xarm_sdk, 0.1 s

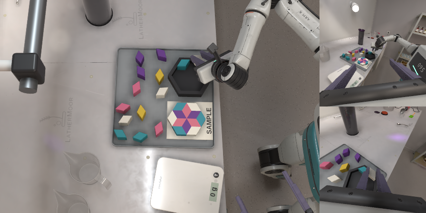R 450 -383 996, 27 -61 -75, -91 -41 0, 25. L 345 96 1185, 23 -91 -36, -88 -35 33, 128. Camera 635 259 2414, -3 -32 -95, -100 8 0
right.set_servo_cartesian([449.7, -382.7, 996.0, -179.8, -41.7, -65.9])
right.set_gripper_position(168)
left.set_servo_cartesian([345.2, 96.1, 1184.5, 137.3, -61.0, -29.1])
left.set_gripper_position(850)

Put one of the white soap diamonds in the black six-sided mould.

right.set_servo_cartesian([449.5, -382.8, 981.6, -179.9, -41.8, -65.8])
right.set_gripper_position(130)
left.set_servo_cartesian([345.2, 96.0, 1184.5, 137.3, -61.0, -29.1])
